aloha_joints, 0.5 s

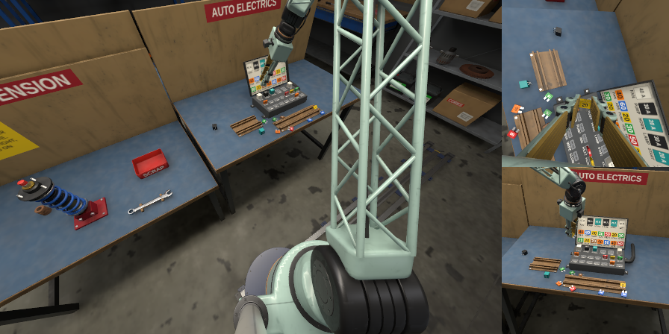R joints 4 45 80 25 44 64, 1011 39 1077, 25 28 -93, 96 5 27, 28. Torso joints 166. Base. Camera 51 203 1585, 57 -5 -82, -9 -100 0
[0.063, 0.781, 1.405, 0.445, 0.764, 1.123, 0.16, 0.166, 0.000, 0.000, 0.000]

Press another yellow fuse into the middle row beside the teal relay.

[0.212, 0.764, 1.577, 1.190, 0.723, 0.724, 0.10, 0.166, 0.000, 0.000, 0.000]
